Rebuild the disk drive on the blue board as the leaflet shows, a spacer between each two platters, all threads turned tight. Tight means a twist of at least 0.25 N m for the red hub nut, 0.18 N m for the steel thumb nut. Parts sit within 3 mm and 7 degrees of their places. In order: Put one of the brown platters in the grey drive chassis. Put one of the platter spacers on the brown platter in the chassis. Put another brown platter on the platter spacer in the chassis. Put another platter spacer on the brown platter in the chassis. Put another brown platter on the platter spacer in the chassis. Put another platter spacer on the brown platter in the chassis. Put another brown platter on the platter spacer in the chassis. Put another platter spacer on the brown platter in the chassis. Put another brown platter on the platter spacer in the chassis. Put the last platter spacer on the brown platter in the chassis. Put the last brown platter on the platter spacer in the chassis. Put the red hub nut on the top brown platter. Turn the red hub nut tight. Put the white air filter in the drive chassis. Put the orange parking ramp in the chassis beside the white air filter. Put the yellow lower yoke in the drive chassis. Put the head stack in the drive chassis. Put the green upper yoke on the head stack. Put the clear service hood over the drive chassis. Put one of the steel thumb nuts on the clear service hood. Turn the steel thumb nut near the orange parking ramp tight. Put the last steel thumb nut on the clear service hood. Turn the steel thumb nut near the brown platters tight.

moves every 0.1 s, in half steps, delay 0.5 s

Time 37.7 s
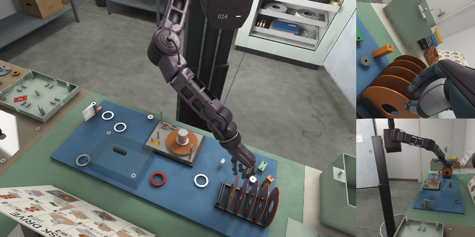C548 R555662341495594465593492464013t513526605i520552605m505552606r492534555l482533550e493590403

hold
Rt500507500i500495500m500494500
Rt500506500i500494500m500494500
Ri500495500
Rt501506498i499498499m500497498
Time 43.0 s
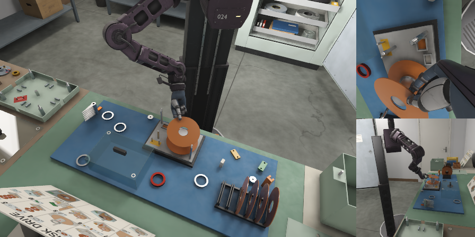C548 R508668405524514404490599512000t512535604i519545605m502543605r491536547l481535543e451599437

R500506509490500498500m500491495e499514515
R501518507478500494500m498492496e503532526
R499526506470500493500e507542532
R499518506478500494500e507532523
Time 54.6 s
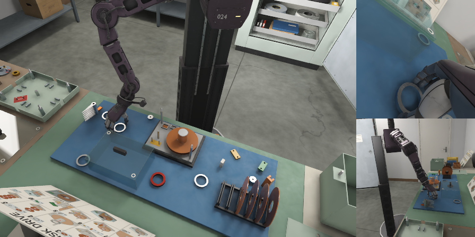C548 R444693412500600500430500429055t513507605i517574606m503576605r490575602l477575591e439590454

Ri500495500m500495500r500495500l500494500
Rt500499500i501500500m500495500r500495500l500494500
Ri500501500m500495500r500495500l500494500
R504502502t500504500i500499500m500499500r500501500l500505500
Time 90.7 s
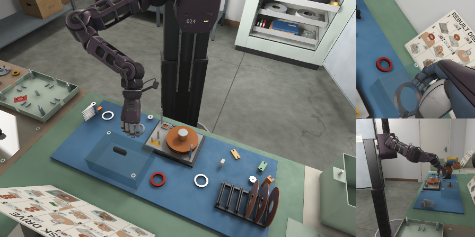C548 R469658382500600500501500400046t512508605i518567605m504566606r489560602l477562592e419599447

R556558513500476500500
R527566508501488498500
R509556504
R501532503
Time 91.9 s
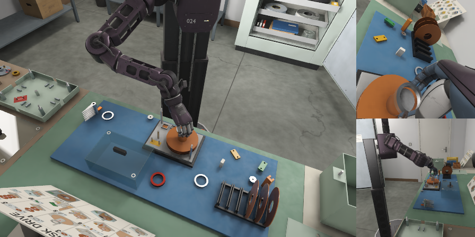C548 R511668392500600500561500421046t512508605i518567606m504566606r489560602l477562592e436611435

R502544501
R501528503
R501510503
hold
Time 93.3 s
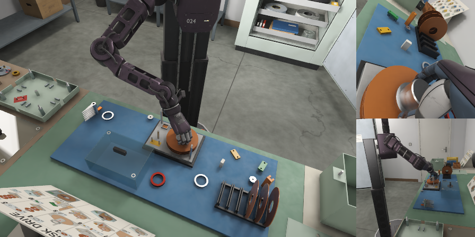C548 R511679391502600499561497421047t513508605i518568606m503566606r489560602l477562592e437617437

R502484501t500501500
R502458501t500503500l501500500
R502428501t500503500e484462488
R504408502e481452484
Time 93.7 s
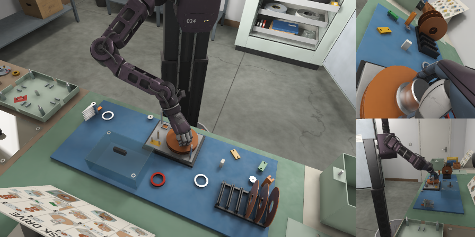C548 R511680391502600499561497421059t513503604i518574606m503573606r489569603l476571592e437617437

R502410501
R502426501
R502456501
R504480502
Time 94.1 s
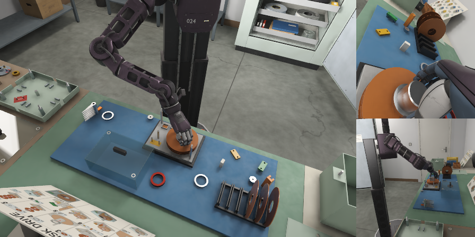C548 R511678391503600499561497421064t513500604i518577605m503577605r489576603l477576591e437615437

hold
hold
hold
hold
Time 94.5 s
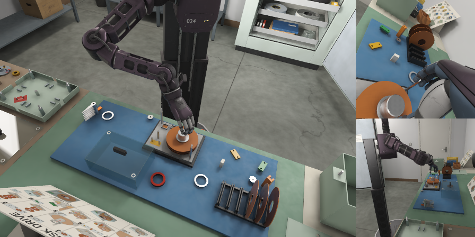C548 R511659391503600498561497421062t513502604i518576605m503577605r489576603l477576591e433607434

hold
B501506495
B504515486
B508527474
B511537465
B514547456
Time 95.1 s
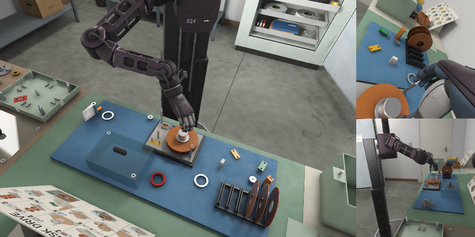C548 R512656391503600499561497421062t513502604i518576605m503577605r489576603l477576591e433606434

R504500500 B517553449
B519559443
B520563440
B521566437
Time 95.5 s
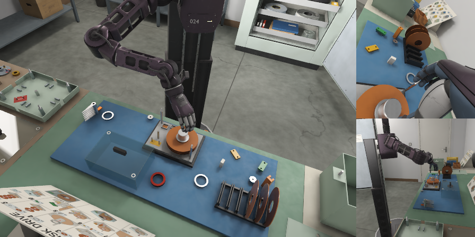C548 R513656391503600498557497418062t513502604i518576605m503577605r489576603l477576591e436606436

B521565437
B521563439
B519559443
B517555448
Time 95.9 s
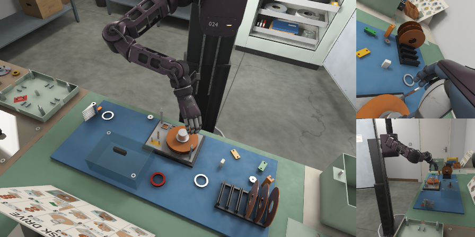C548 R518656389502600498546497411062t513502604i518576605m503577605r489576603l477576591e449606445

B514546457
B511537465
B508526474
B505516484
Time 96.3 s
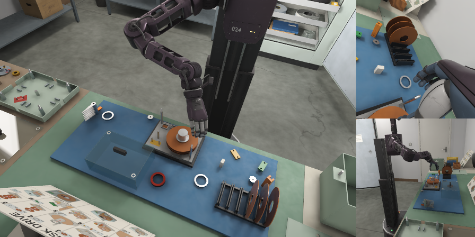C548 R525656385502600498530497404062t513502604i518576605m503577605r489576603l477576591e466606453

hold
hold
hold
hold
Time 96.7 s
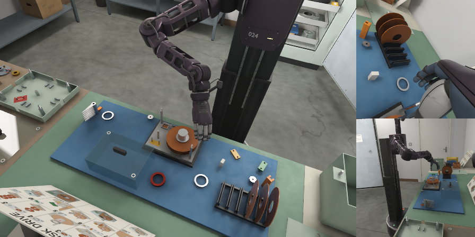C548 R529656381501600498516498401062t513502604i518576605m503577605r489576603l477576591e479606457

hold
hold
hold
hold
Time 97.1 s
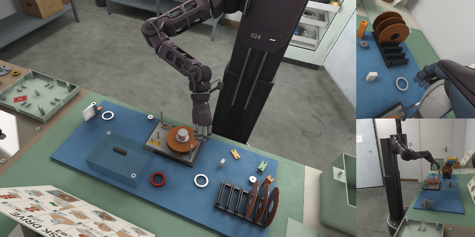C548 R529656381502600498514497401062t513502604i518576605m503577605r489576603l477576591e482606457

hold
Ri500501500
Rt500496500i501505500m500503500r500490498l500498501
Rt500491500i501508500m501508500r501471488l501483501
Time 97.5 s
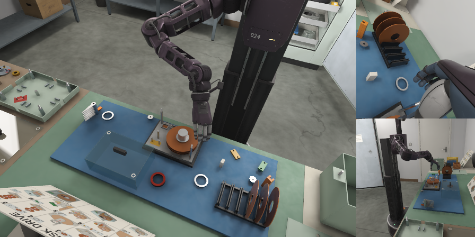C548 R529656381501600498514497401062t513502604i518576605m503577605r489576603l477576591e482606457

Rt500489499i502508500m502511500r502460468l505460487
Rt500491499i501508499m502510500r502469458l505459465
Rr502486469l503476460
Rl501495474
Rr500500498l499502489
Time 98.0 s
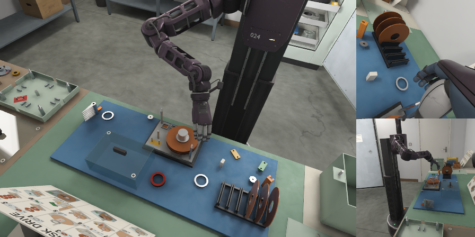C548 R528656381502600498514497401064t513501604i518578605m503577605r489574602l477576591e482606457

R504500500t500503501i500497501m500497500r500500496l500501496
R518498484496488503500t500512502i500488501m500488500l500501498
R539496465493474506500
R560494444490460511500t500513500i500491499m500489499
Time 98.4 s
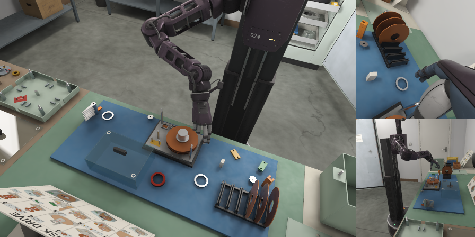C548 R528656381502600498514497401081t513490603i520588605m505589606r492534562l482531561e482606457

R575494431487452514500t500509499i501492499m500488499
R580492425485448513500t500509499i501489500m500488500
R580492425485446513500t500513500i500488500m500488500
R580492425484446515500t500512500i500488500m500488500e548476417
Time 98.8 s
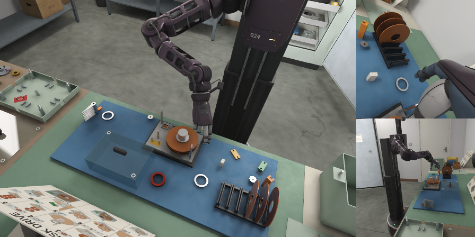C548 R529656381501600497514497401081t513491604i519587605m505588605r492534557l482532550e482606456

R580492425484446515500t500511500i500488500m500488500
R577492426485446513500t500510500i500489500m500490500
R576496428485448513500t500509500i500495500m500495500
R568500433486454511500t500503500i500497500m500497500
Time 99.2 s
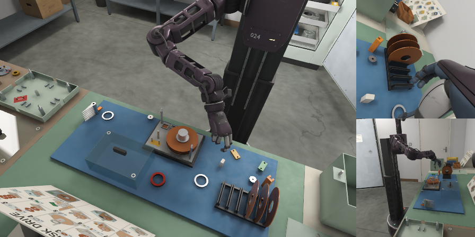C548 R543655367495599488547492412050t513507604i520570605m505570605r492533556l482533550e489606442

R555504444489462510500t500503500
R535514459490474506500t500504499i499496499m500497499l500500499
R517528473494486504500t500502500i500499500m500499500l501500500
R504526487497494501500l501500500
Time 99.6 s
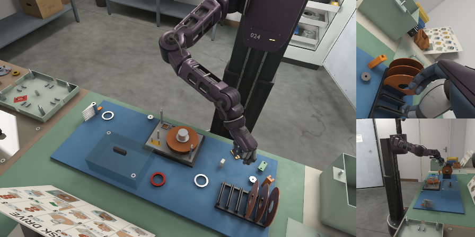C548 R559654351493597476578490438022t513520604i520555606m505555605r492533556l482533550e501601424

Rl500500501
hold
hold
hold
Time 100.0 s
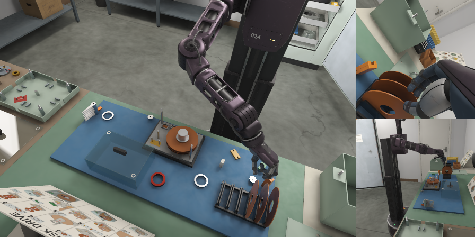C548 R570654339494594467592492461015t513525605i520553606m505553605r492533556l482533550e515601414

R500516496l500500499
R498532490
R498536490
R500528491
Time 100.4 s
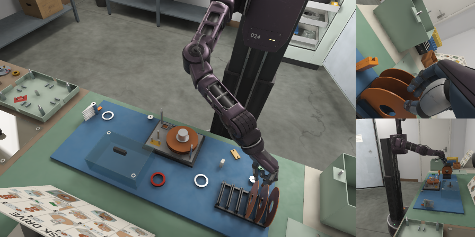C548 R571658336495594465593492465013t513527605i520552606m505552605r492533555l482533550e518603414

R500516496
hold
hold
hold
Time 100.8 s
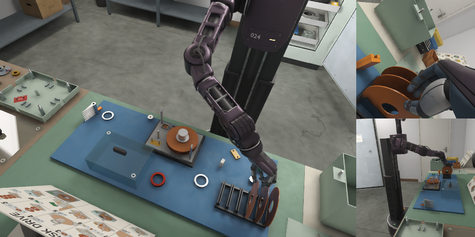C548 R570662335495594465593492465013t513527605i520552606m505552605r492533555l482533550e520606413

hold
Rt500505500i500494500m500495500
hold
Rt500505500i500494500m500495500
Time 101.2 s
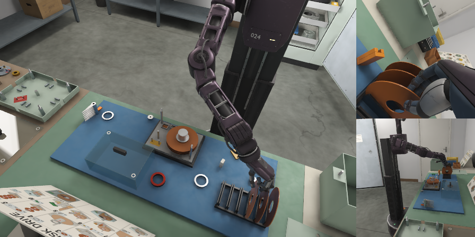C548 R570666334495594465593492465013t513527605i520552606m505552605r492533555l482533550e523608413

Rt500505500i500494500m500495500
Rt500505500m500495500
Rt500505500
Rt501509497i498494498m500497498
Rt502518491i497490495m499493495r500500498l500500498
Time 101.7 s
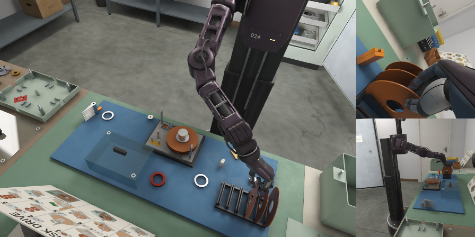C548 R570666334495594465593492465008t513529605i520549606m505550605r492533555l482533550e523608413

Rt503524487i496487494m499490493l501500498
Rr500500497
Rt503524489i495487495m498490495l501501498
R503498504m497490495r500500498
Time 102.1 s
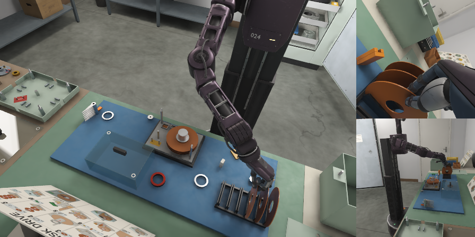C548 R570666334495594465593492465000t513533605i521544606m506544606r492533555l482533550e523608413

Ri496486494r500500498l500500498
hold
Ri501486494r500500498l500500498
hold
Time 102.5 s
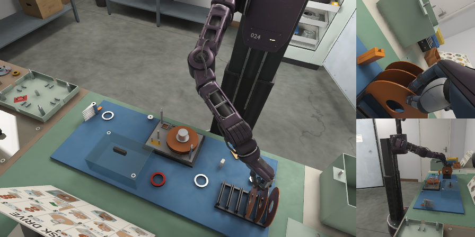C548 R570666334495594465593492465000t513534604i522543606m507543604r492533553l482533548e523608413

Rr500500498l500500498
R504480502t503524488i497488494r500501498l500501498
R504450502
R499420506498498504500e465446494
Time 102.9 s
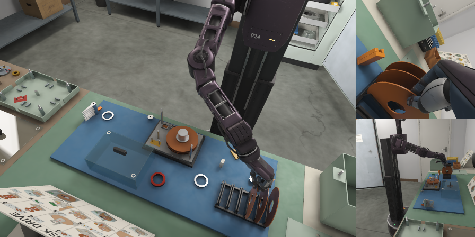C548 R570666334495594465593492465000t511534604i514543606m504543605r492533551l482533546e523608413

R493402514498494508500e454428498
R482410529494488517500t501523488r499501499l500501500e448434506
R469436547490478526500e442446519
R457464562485470535500e436456532
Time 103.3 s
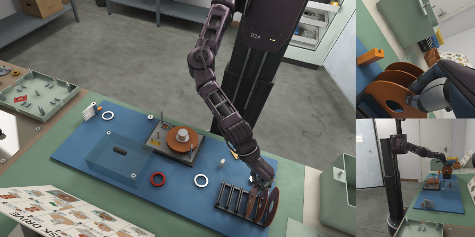C548 R570665334495594465593492465000t513534605i521543606m504543605r492533549l482534544e523608413

R448486573482464542500e435462538
R444500580480460546500e437468543
R443508582479460548500e443474546
R444510580481460549500
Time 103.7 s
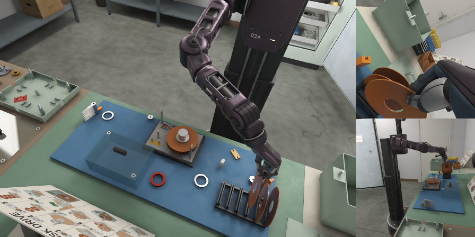C548 R568647336491592462595497469000t513535604i520543606m504543605r492534548l482535543e514595413

R442512579481460549500
R442512579481460549500
R440512580479460548500
R440512580479460548500
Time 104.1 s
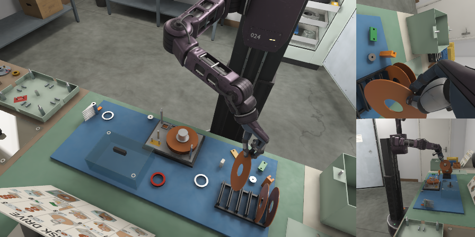C548 R557642350477582447597521491000t513534604i519543606m504543605r491535547l482535543e501587421

R440512580479462548500
R440510580481462549500
R442510576482462547500
R439512577480462546500t500523489r500501499
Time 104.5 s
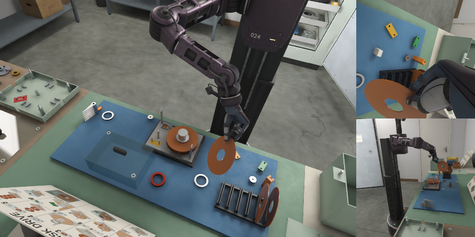C548 R546644363470566431587549509000t513534604i519543606m504543605r491535547l482535543e490583431

R439514577480462546500
R441518574480462546500
R446524567479464543500e489520617
R456540555484472534500e498530597
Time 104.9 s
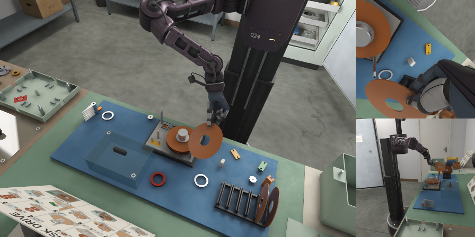C548 R531646381475542413557579521000t513534604i519543606m504543605r491535547l482535543e481583447

R465560541489480528500e503534563
R479568525494488517500e504530524
R493568510497494507500
R502548501
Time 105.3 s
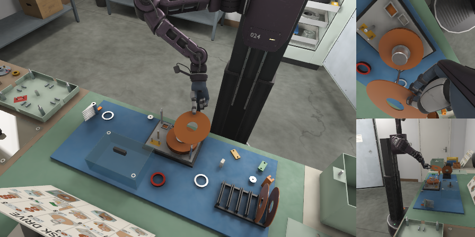C548 R519648396490523403522595520000t512534604i519543605m504543605r491536547l482535543e474585468

R504524500
hold
hold
hold
